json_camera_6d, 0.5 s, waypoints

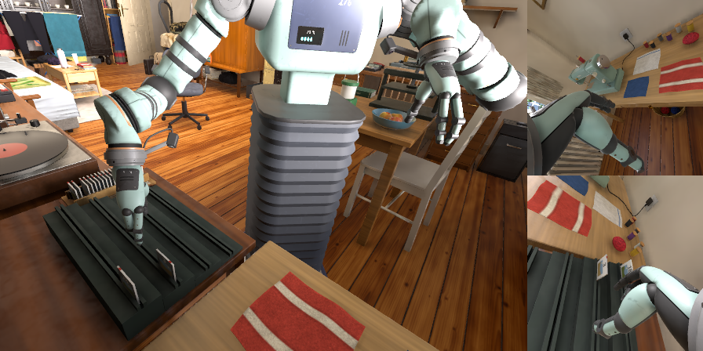R -228 92 490, -11 77 62, 21 63 -75, 39, tips 13 4 104, 13 75 105, 5 37 62. L 300 -89 488, -7 85 52, -13 -53 84, 81, tips 13 10 103, 18 -89 104, 3 -90 105. Base. Camera 1217, 7 -85 -52
{"right": {"position": [-0.228, 0.092, 0.490], "rotation": [0.971, -0.047, 0.233, 0.210, 0.632, -0.747], "gripper": 0.039, "thumb": [0.013, 0.004, 0.104], "index": [0.013, 0.075, 0.105], "middle": [0.005, 0.037, 0.062]}, "left": {"position": [0.300, -0.089, 0.488], "rotation": [-0.989, 0.005, -0.148, -0.128, -0.530, 0.838], "gripper": 0.081, "thumb": [0.013, 0.010, 0.103], "index": [0.018, -0.089, 0.104], "middle": [0.003, -0.090, 0.105]}, "base": [0.000, 0.000, 0.000]}

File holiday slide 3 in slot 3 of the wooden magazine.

{"right": {"position": [-0.177, 0.124, 0.449], "rotation": [0.677, -0.338, 0.654, 0.731, 0.412, -0.544], "gripper": 0.039, "thumb": [0.013, 0.004, 0.104], "index": [0.013, 0.075, 0.105], "middle": [0.005, 0.036, 0.061]}, "left": {"position": [0.300, -0.089, 0.488], "rotation": [-0.989, 0.004, -0.149, -0.128, -0.529, 0.839], "gripper": 0.081, "thumb": [0.013, 0.010, 0.103], "index": [0.018, -0.089, 0.104], "middle": [0.003, -0.090, 0.105]}, "base": [0.000, 0.000, 0.000]}
